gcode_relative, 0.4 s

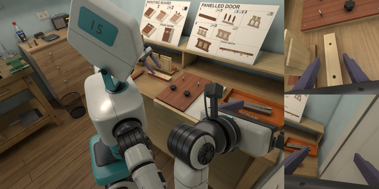R 375 -405 1238, 95 13 -29, 22 -92 33, 128. L 410 383 922, 37 -50 -78, -88 -45 -12, 64. Base. Camera 31 -559 1562, 19 74 -65, 93 -35 -13

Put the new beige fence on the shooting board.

T2 G91 G1 X6.6 Y-7.3 Z-26.7
